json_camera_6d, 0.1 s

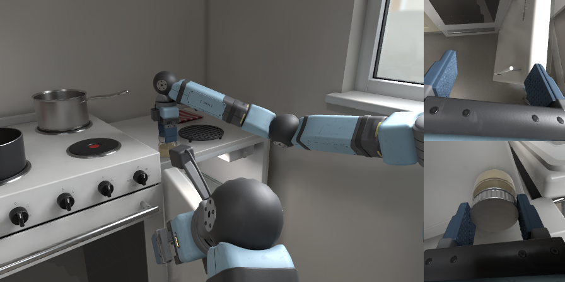R -147 -19 1099, 0 94 34, 42 31 -85, 57. L -25 142 477, -33 39 86, 90 -14 40, 94. Camera 1285, 1 -94 -35
{"right": {"position": [-0.147, -0.019, 1.099], "rotation": [0.905, -0.142, 0.400, 0.424, 0.314, -0.849], "gripper": 0.057}, "left": {"position": [-0.025, 0.142, 0.477], "rotation": [-0.274, -0.912, 0.304, 0.905, -0.137, 0.404], "gripper": 0.094}}

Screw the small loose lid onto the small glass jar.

{"right": {"position": [-0.148, -0.016, 1.101], "rotation": [0.914, -0.136, 0.382, 0.406, 0.318, -0.857], "gripper": 0.048}, "left": {"position": [-0.026, 0.142, 0.478], "rotation": [-0.275, -0.912, 0.304, 0.905, -0.138, 0.403], "gripper": 0.094}}
